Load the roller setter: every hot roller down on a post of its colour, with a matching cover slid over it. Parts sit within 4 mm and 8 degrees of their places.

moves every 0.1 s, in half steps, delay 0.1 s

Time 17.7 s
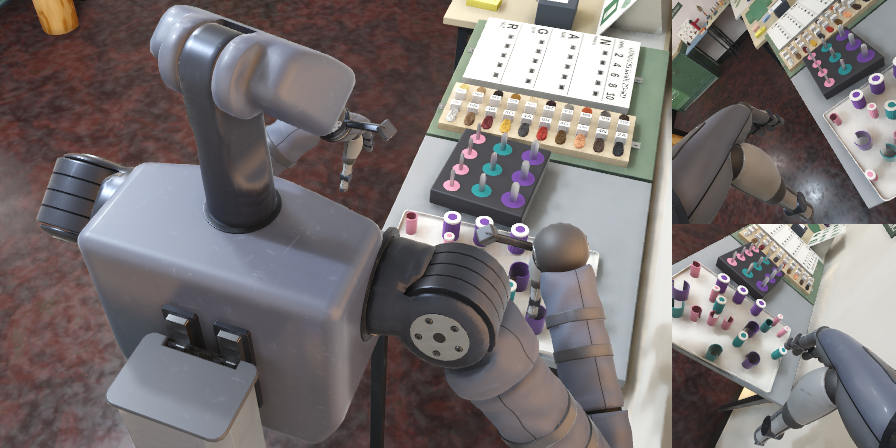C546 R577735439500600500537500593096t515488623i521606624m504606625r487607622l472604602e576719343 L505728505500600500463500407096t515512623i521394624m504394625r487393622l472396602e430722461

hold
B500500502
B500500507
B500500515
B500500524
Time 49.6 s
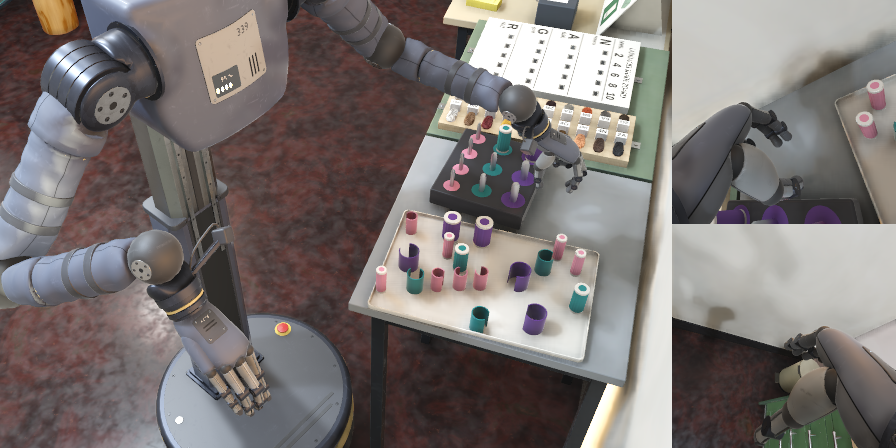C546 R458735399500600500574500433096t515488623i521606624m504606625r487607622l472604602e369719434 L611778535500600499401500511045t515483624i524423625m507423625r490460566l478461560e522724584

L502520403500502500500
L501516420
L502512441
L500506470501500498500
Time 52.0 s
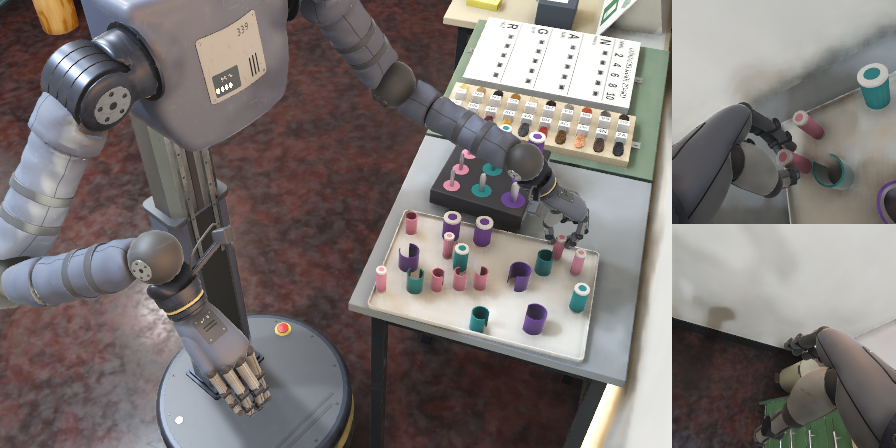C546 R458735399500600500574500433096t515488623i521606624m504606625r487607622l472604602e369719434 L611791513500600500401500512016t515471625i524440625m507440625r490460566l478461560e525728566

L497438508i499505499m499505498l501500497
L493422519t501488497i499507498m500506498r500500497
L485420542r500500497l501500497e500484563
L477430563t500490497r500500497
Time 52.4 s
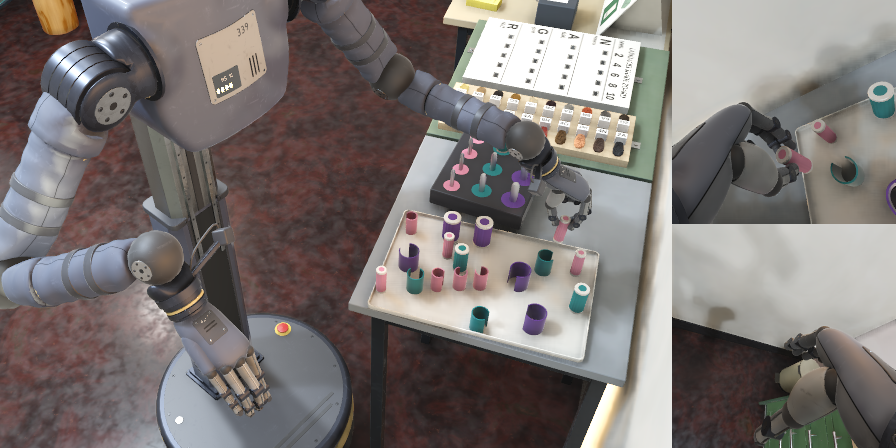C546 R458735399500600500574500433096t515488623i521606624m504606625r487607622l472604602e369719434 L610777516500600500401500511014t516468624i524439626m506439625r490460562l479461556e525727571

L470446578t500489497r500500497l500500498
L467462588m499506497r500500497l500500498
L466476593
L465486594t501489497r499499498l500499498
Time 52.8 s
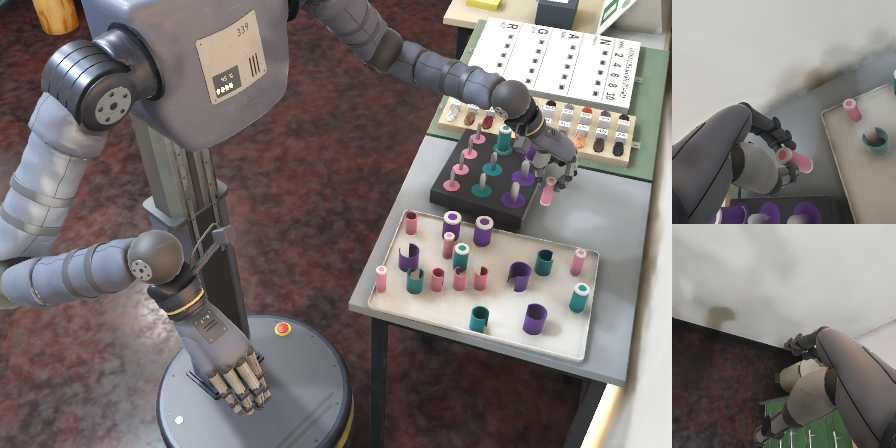C546 R458735399500600500574500433096t515488623i521606624m504606625r487607622l472604602e369719434 L603766536501600500401501512014t515469624i524440626m506440625r491460558l479461553e518721593

L464492596
L464494596t501492498i499505498m500503499
L465494597r500498499l500499499
L467494596
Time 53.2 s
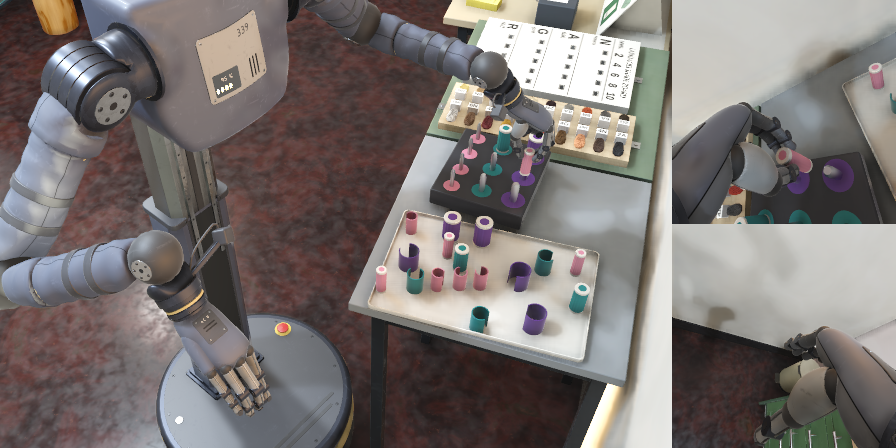C546 R458735399500600500574500433096t515488623i521606624m504606625r487607622l472604602e369719434 L596764554500600500401500512014t515469624i524440625m506440625r490459557l479460552e509716605

L465494594t500492498
L464496596
L464496596
L464496596t501491498l500499500
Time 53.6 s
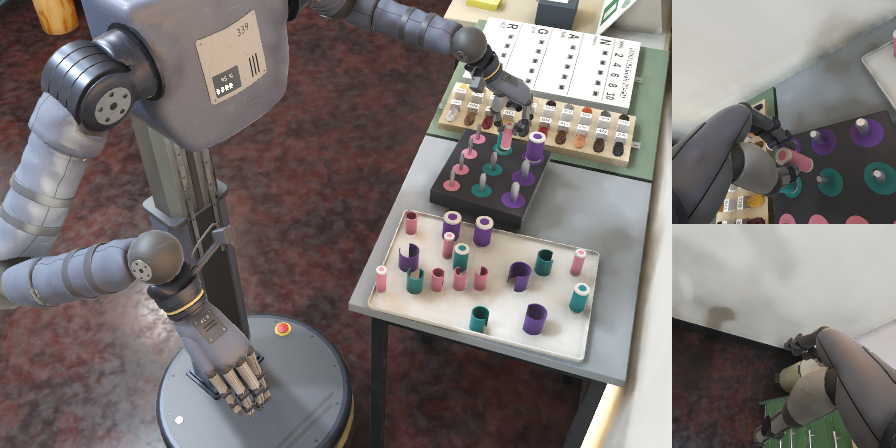C546 R458735399500600500574500433096t515488623i521606624m504606625r487607622l472604602e369719434 L588763578500600500401500512014t515469624i524440625m506440625r490457556l478459551e493706619

L464498596
L466502593m500504498e443478514
L474512573t501490497e454498500
L482518549e469508494
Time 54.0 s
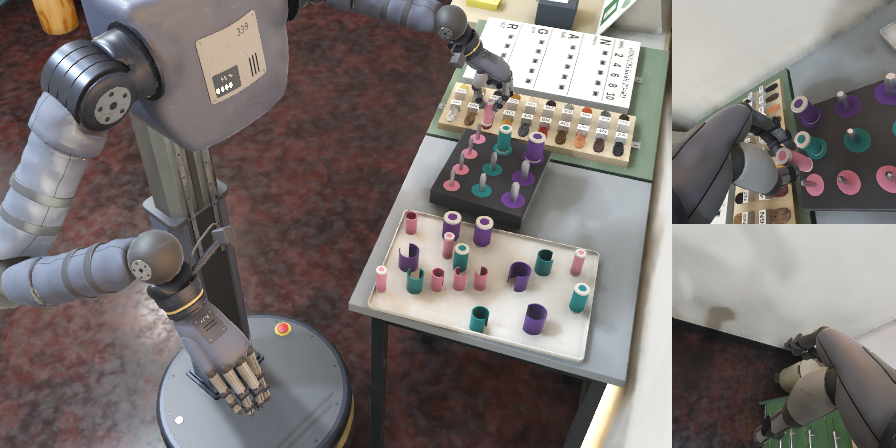C546 R458735399500600500574500433096t515488623i521606624m504606625r487607622l472604602e369719434 L581764597500600500401500511014t515469624i524440625m506440625r490457556l478458551e481701623

L490514525t501489497i498506498e485508493
Lm500505498e495504496
hold
hold
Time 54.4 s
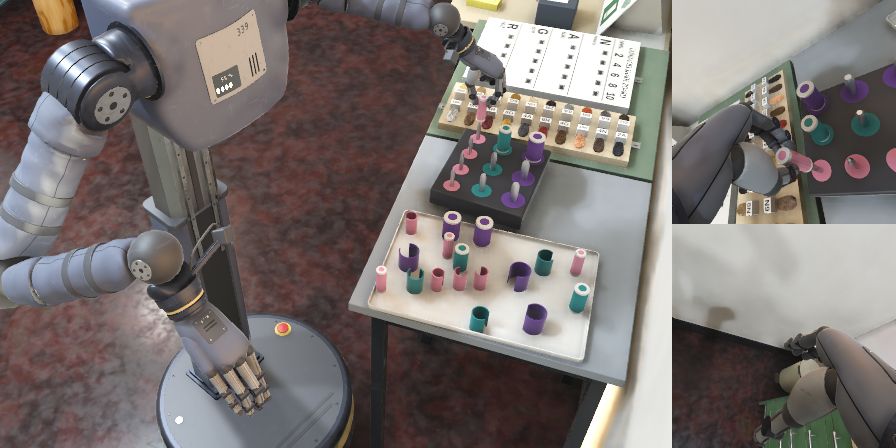C546 R458735399500600500574500433096t515488623i521606624m504606625r487607622l472604602e369719434 L580765600500600500401500512014t515469624i524439625m506440625r490457556l478458551e479702622

L498506499t500489497i499507498
L498512499
L500518500
L500520500
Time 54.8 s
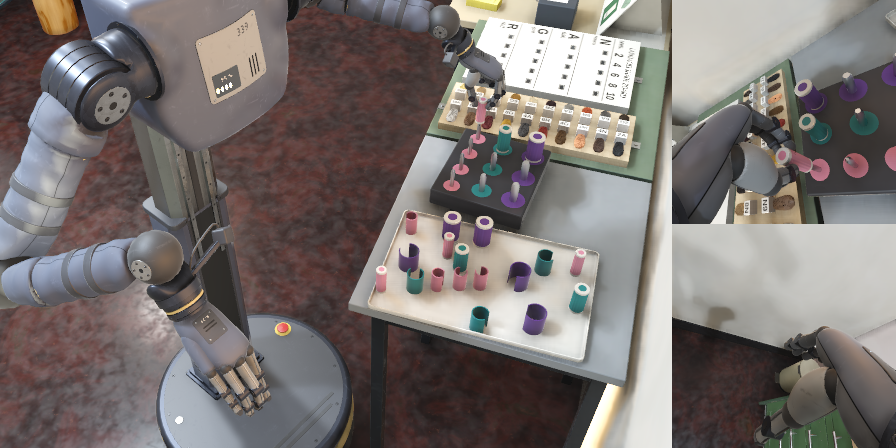C546 R458735399500600500574500433096t515488623i521606624m504606625r487607622l472604602e369719434 L580768600500600500401500511014t515469624i524440625m506440625r490457556l478458551e480703622

L500524500
L500528500
L500534500
L498540499
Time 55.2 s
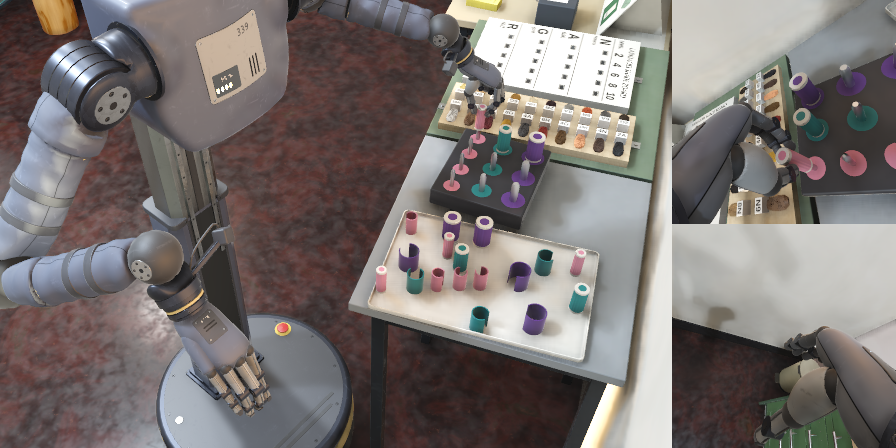C546 R458735399500600500574500433096t515488623i521606624m504606625r487607622l472604602e369719434 L580773600500600500401500512014t515469624i524440625m506440625r490457556l478458551e480704621

L500538500
L500530500
L500516500
hold
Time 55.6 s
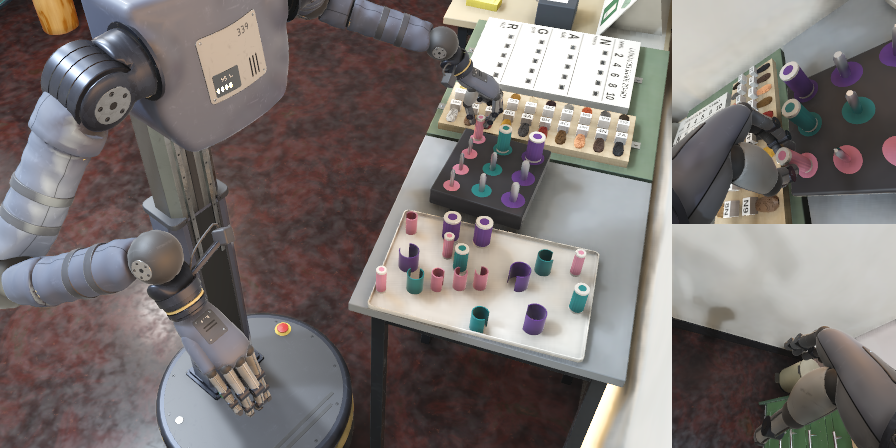C546 R458735399500600500574500433096t515488623i521606624m504606625r487607622l472604602e369719434 L580780600500600500401500511014t515469624i524440625m506440625r490457556l478458551e481708618

L500502500
hold
Lt501491498i499505499m500504499
L500500500500502500500t500497500i500502500m500501500
L500500500500504500500t500501500i500499500m500499500
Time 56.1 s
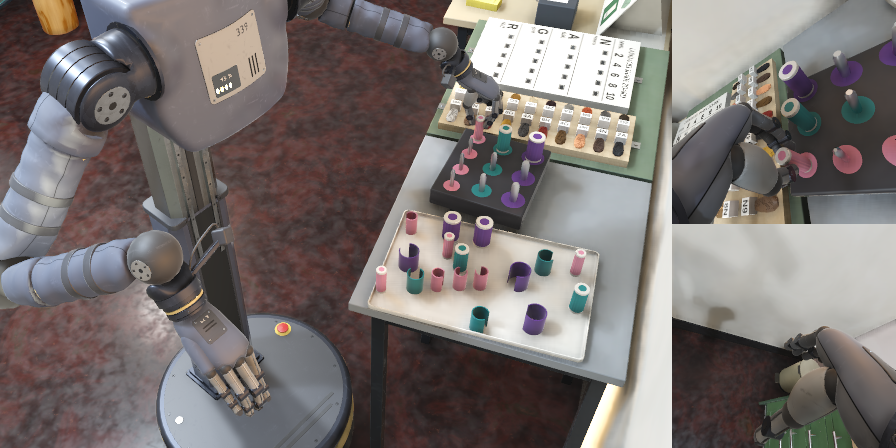C546 R458735399500600500574500433096t515488623i521606624m504606625r487607622l472604602e369719434 L580780600500600500401500511014t515469624i524440625m506440625r490457556l478458551e481708618

L500500500t500502500i500498500m500498500
Lt500503500i500496500m500497500
L500496500t500504500i500495500m500496500
L500490500t500511500i500488500m500488500r500501502l501502502
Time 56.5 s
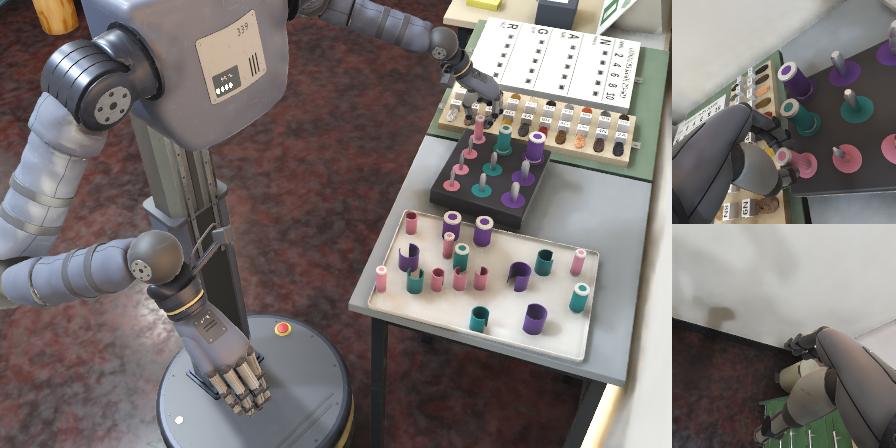C546 R458735399500600500574500433096t515488623i521606624m504606625r487607622l472604602e369719434 L580780600500600500401500513019t514472625i524437626m506438625r490457556l478458551e481707619

L500472500t501517500i500482500m500481500r500502506l500501503
L499458492500502500500t501513500r500500505l501502505
L498456463500506500500r500501503l500501503
L494464432499510502500r500500502
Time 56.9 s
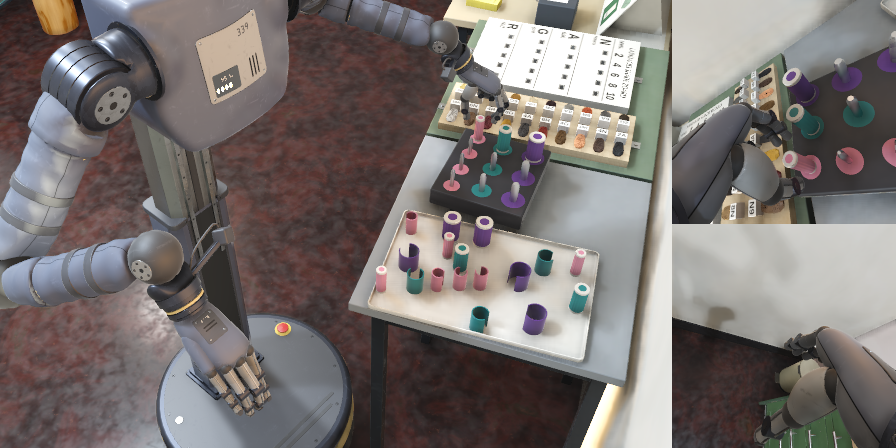C546 R458735399500600500574500433096t515488623i521606624m504606625r487607622l472604602e369719434 L579773598500600500401500514054t515488625i524419626m506419625r490459561l478460555e480705620

L491486407499514502500r500500502l500500502
L491508394500516500500r500500502
L492520390500518500500r500500502
L492522390500518500500r500500502l501500502
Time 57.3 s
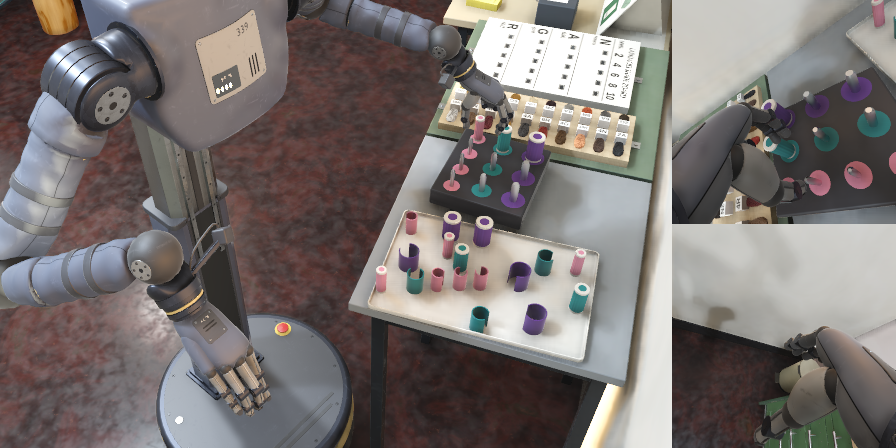C546 R458735399500600500574500433096t515488623i521606624m504606625r487607622l472604602e369719434 L578772578500600500403500525056t515489625i524418626m506417625r490459564l478460558e483711616

L490520391500516500500r500500502
L490520391500516500500r500501501
L490520391500518500500
L490520391500518500500
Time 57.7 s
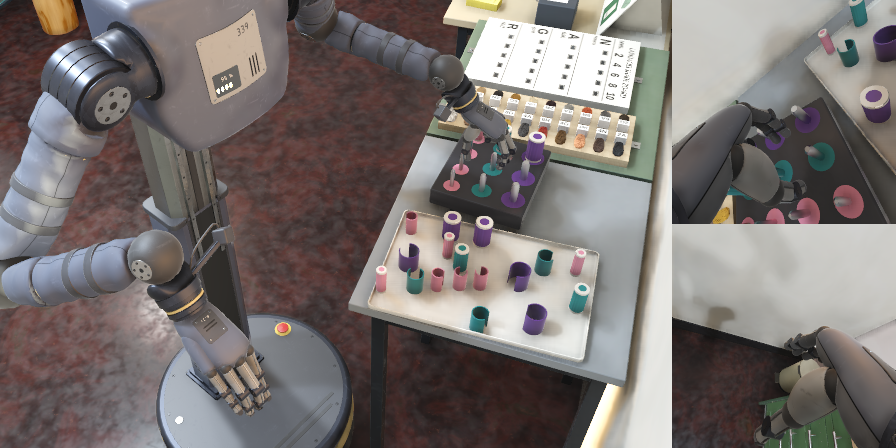C546 R458735399500600500574500433096t515488623i521606624m504606625r487607622l472604602e369719434 L576776555500600500407500537056t515489625i524418626m506417625r490460566l479461559e488720607

L492520393500518500500
L492520395499518502500
L492516413497516500500
L493512437498512499500
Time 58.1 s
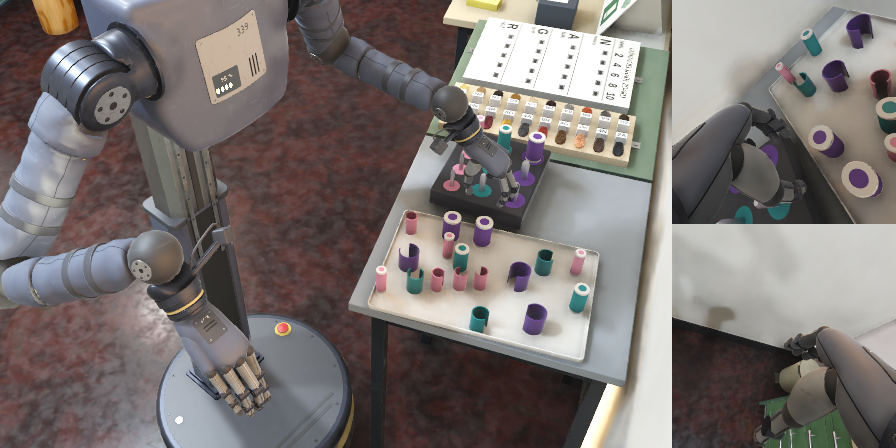C546 R458735399500600500574500433096t515488623i521606624m504606625r487607622l472604602e369719434 L574781532500600500413499549056t515489625i524418626m506417625r490460566l479461559e494727597

L496506466
L500502490500502500500
hold
hold
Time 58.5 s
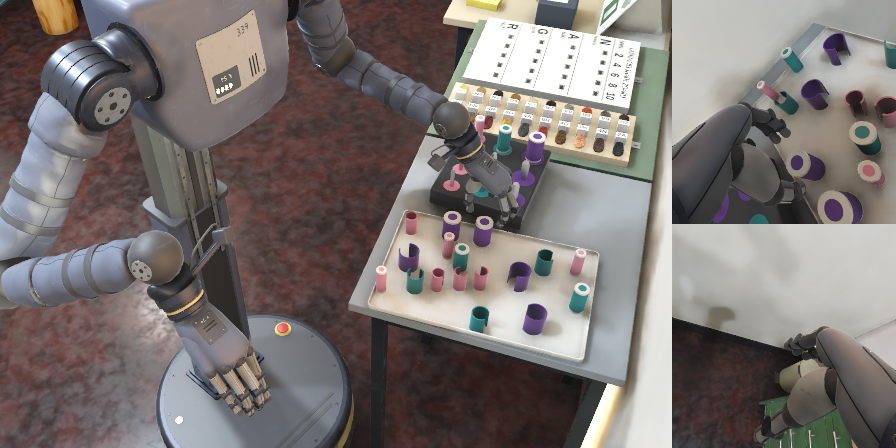C546 R458735399500600500574500433096t515488623i521606624m504606625r487607622l472604602e369719434 L573782525500600500415500552056t515489625i524418626m506417625r490460566l479461559e495728594

L499522502t500497500i500504500m500504500
L499542502t500496500i500505500m500505500
L499544502i500505500m500505500
L500534500t500496500i500505500m500505500
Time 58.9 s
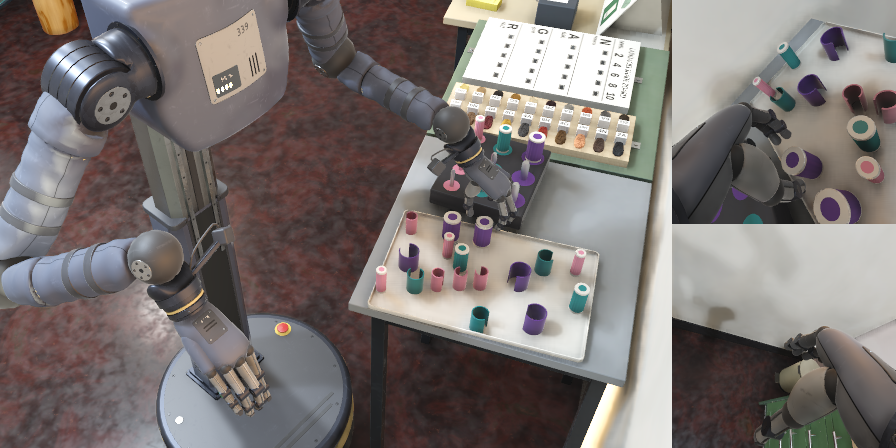C546 R458735399500600500574500433096t515488623i521606624m504606625r487607622l472604602e369719434 L573788526500600500415500553049t515486625i524422626m506421625r490460566l479461559e495729593

L500518500t500496500i500506500m500505500
L500506500t500496500i500506500m500505500
Lt499495500i500506500m500505500
Lt499495500i500506500m500505500
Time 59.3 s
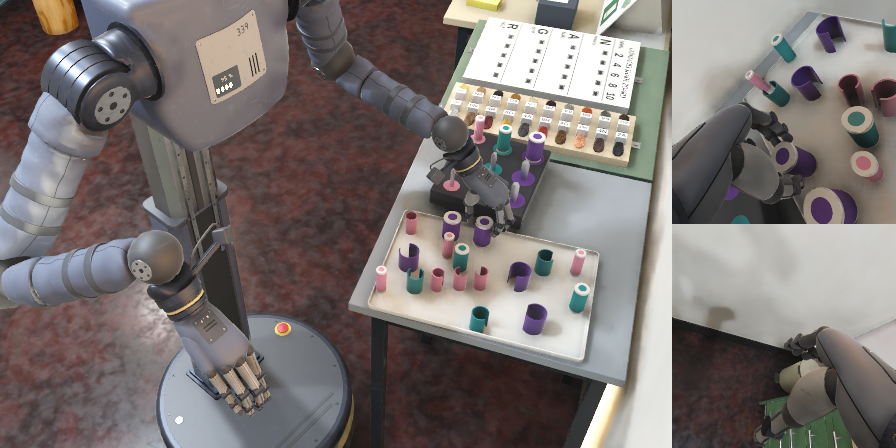C546 R458735399500600500574500433096t515488623i521606624m504606625r487607622l472604602e369719434 L573791526500600500415500552038t516482625i524429626m506428625r490460566l479461559e494729592

Lt500494500i500506500m500505500
Lt500499500i500501500m500505500
Lm500505500
L500496500t501494499i499504499m500501500
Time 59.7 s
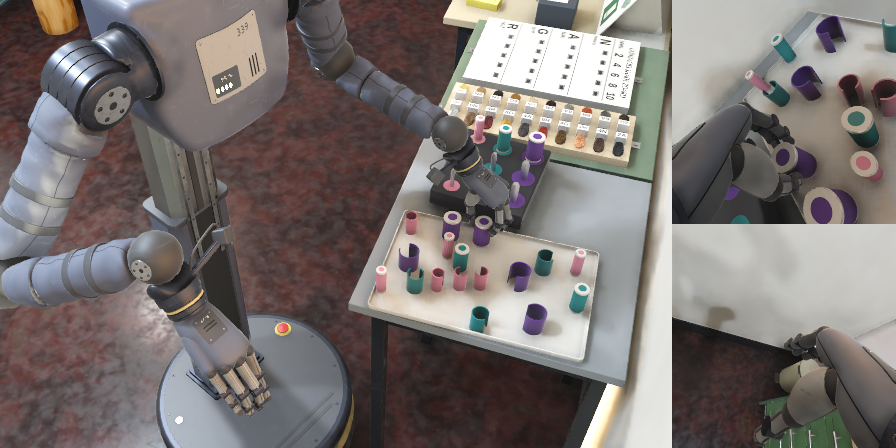C546 R458735399500600500574500433096t515488623i521606624m504606625r487607622l472604602e369719434 L573791526500600500415500552032t515479625i524432626m506432626r490460566l479461559e494729592

L500482500t501488498i499507499m500502499r500500498l500500499
L502462501t501487497m500502498r500500497l500500497
L505438506m500503498r500500497
L511420516i499507498m500504498r500500497l501500497
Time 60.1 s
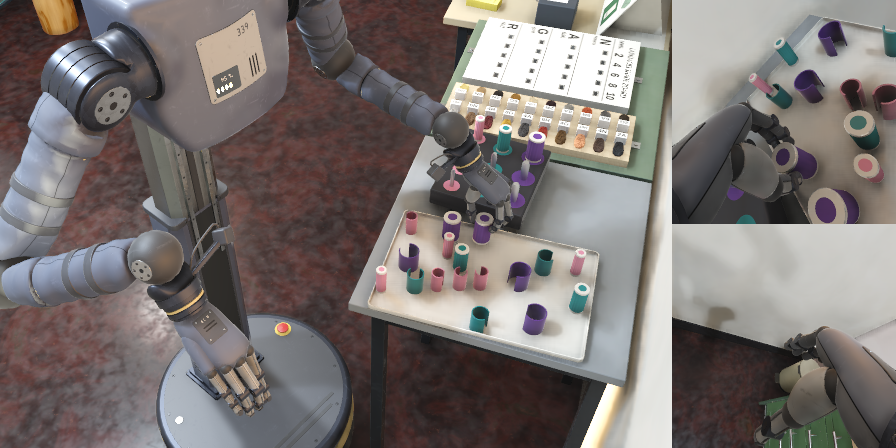C546 R458735399500600500574500433096t515488623i521606624m504606625r487607622l472604602e369719434 L573786526500600500415500553030t515477625i524432626m506432625r490460564l479460557e495728594

L523416533r500500497
L535422550i499508498r500500497l501499498
L547440564t501488498m500505499r500500497l500500498
L554458574t501486498i499508498l500500498
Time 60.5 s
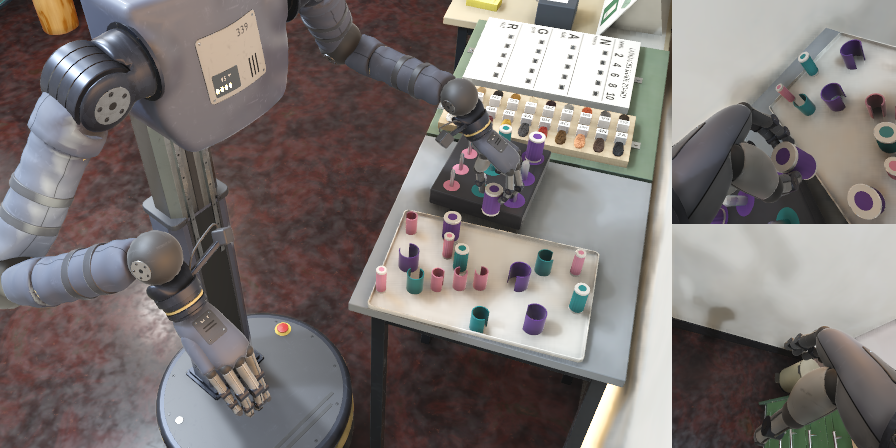C546 R458735399500600500574500433096t515488623i521606624m504606625r487607622l472604602e369719434 L579768534500600500415500553030t515478624i524433626m506433625r490460560l479460554e501720603

L559474581r500499498l500500498
L560484582m500505498l500499498
L561492585
L558496582t501487497r499499499l500499499
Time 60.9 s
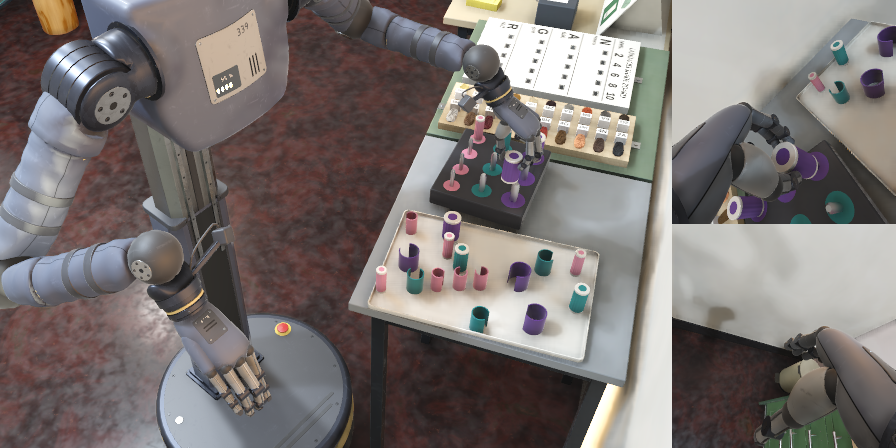C546 R458735399500600500574500433096t515488623i521606624m504606625r487607622l472604602e369719434 L592763551500600500415500553030t515477625i524433626m506433625r491459558l479459552e507711611

L547506567
L533514546
L516510522r500499499l500499499
hold
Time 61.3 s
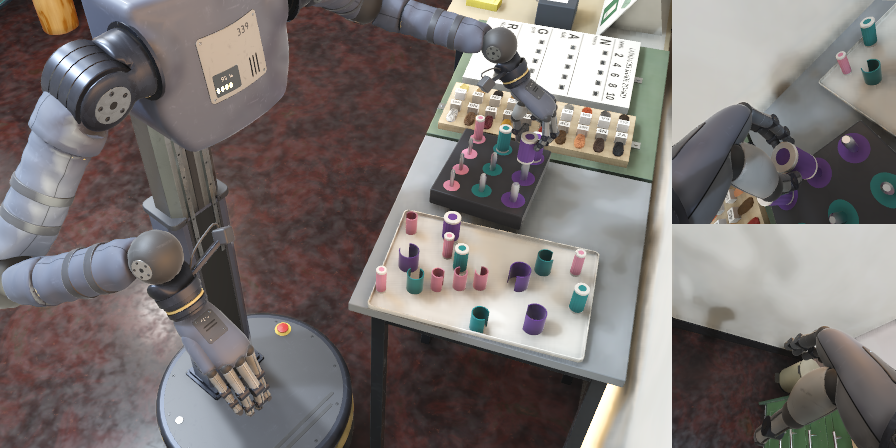C546 R458735399500600500574500433096t515488623i521606624m504606625r487607622l472604602e369719434 L601765564500600500415500553030t514477625i524433626m506433625r490459557l478459551e510708613

hold
L498500499
L500502500
L502508501497500500500
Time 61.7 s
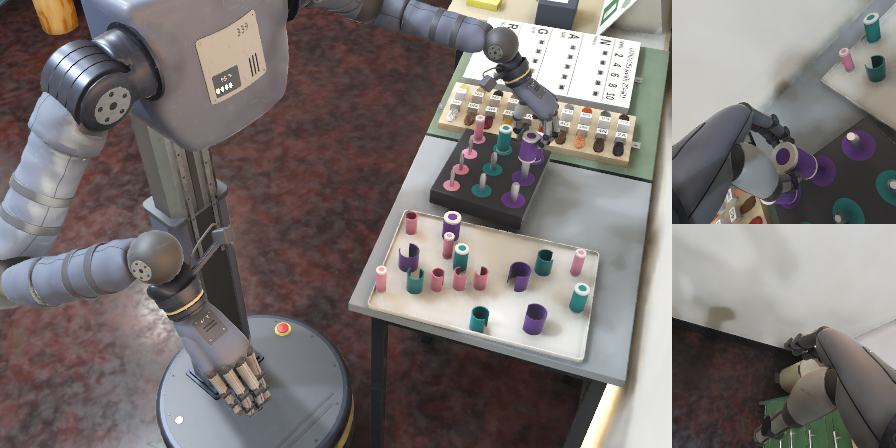C546 R458735399500600500574500433096t515488623i521606624m504606625r487607622l472604602e369719434 L601765564500600500415500553030t514477625i524433626m506433625r490458556l478458551e510708613

L502514501494500501500
L500516500
L498518499499500502500
L498522499
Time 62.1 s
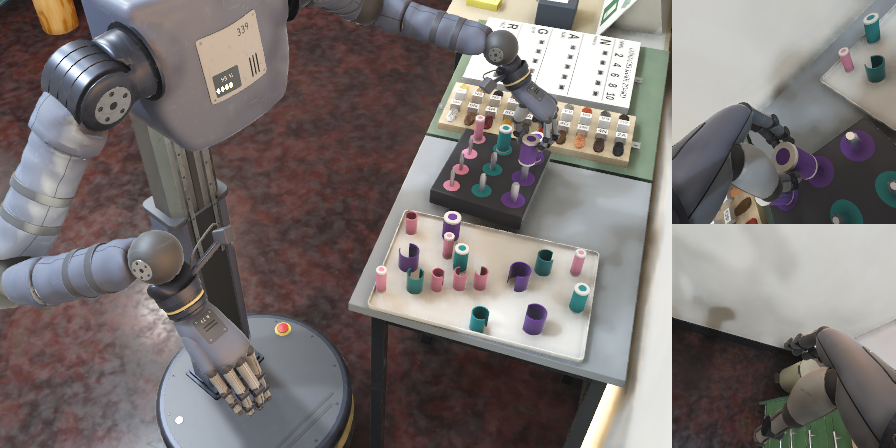C546 R458735399500600500574500433096t515488623i521606624m504606625r487607622l472604602e369719434 L601768564500600498415501553030t514477625i524433626m506433625r490458556l478458551e510709612

L500528500
L500536500
L500540500
L500538500
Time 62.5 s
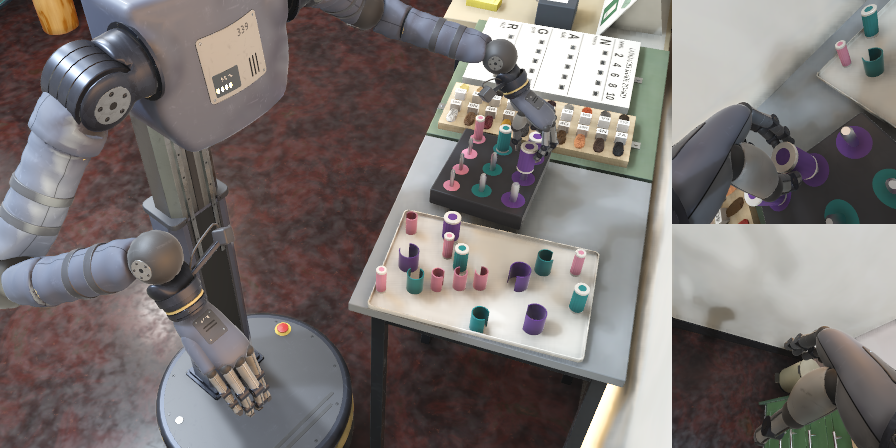C546 R458735399500600500574500433096t515488623i521606624m504606625r487607622l472604602e369719434 L601774564499600497415501553030t514477625i524433626m506433625r490458556l478458551e510711611

L500530500
L500518500t502487497r500499499
hold
hold
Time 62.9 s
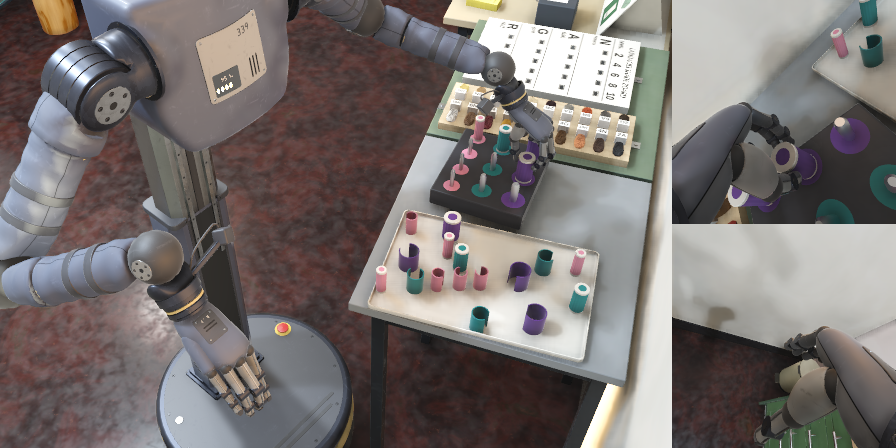C546 R458735399500600500574500433096t515488623i521606624m504606625r487607622l472604602e369719434 L601780564499600497415501553030t514478625i524433626m506433625r490458556l478458551e511713608

hold
L500500500500498500500t502490498i499506498m500503499
L500498500500496500500t500497500i500502500m500501500
Lt500501500i500499500m500499500
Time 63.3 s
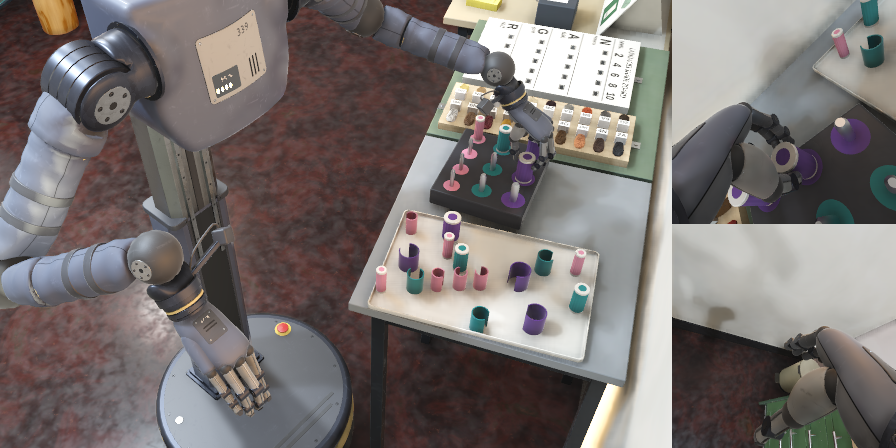C546 R458735399500600500574500433096t515488623i521606624m504606625r487607622l472604602e369719434 L601780564499600497414501551031t515478625i524433626m506433625r490457555l478458550e510713608

Lt500502500i500498500m500498500
L500496500t500503500i500497500m500497500
L500490500t500504500i500496500m500496500
L500474500t500510500i500487500m500488500r500502504l500502504
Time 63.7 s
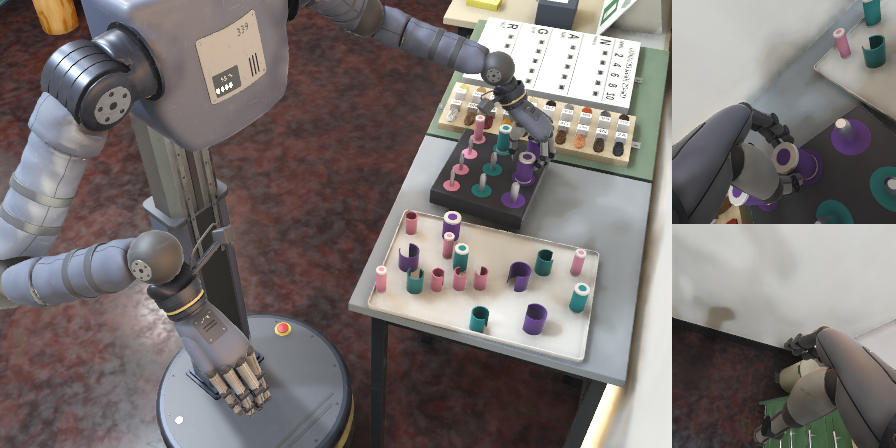C546 R458735399500600500574500433096t515488623i521606624m504606625r487607622l472604602e369719434 L601779564499600497414501551037t515482625i525429626m506429625r490457555l478458550e510713609

L495462496t500508499i499488499m500488500r500501503l501503504
L475458480r500502506l500501504
L453464463t500501500l500500502
L434488449l500500502e452522496
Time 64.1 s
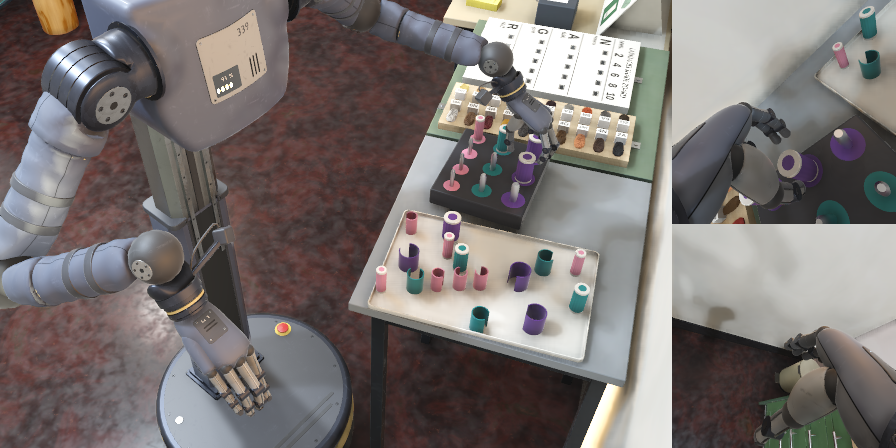C546 R458735399500600500574500433096t515488623i521606624m504606625r487607622l472604602e369719434 L598772561499600497414501551056t515489624i524418625m506418625r490459561l478460555e509711611

L424510441r500500502
L421522439503502500500r500500502l500500502
L422526440r500500502
L424526439r500500502l500500502
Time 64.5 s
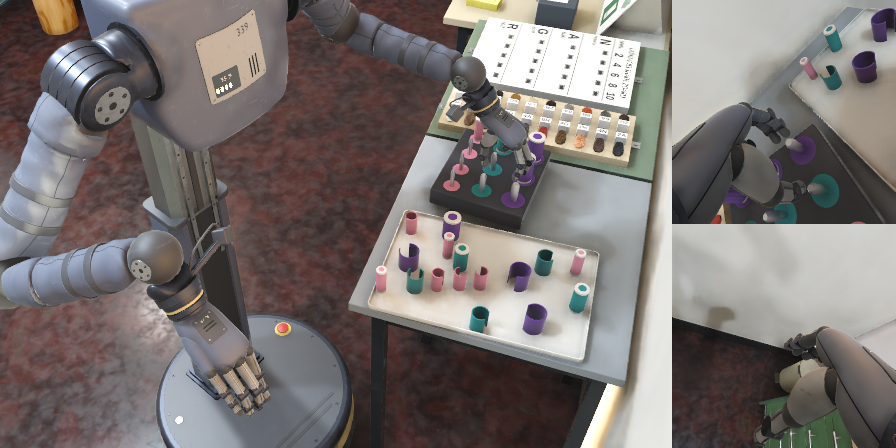C546 R458735399500600500574500433096t515488623i521606624m504606625r487607622l472604602e369719434 L579775548500600499414500552057t515489625i524417625m506417625r490460564l478460557e495719607

L424526439r500500502
L422524440l501500501
L424524441502502501500
L437520451503502500500l501500501
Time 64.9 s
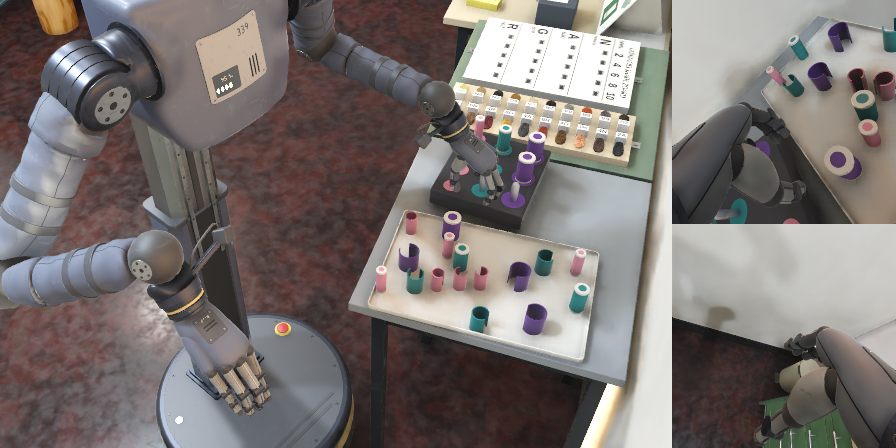C546 R458735399500600500574500433096t515488623i521606624m504606625r487607622l472604602e369719434 L565779536500600499414500552057t515489625i524417625m506417625r490460566l478460559e485724602

L455514463l500501501
L476508482
L494504495
hold
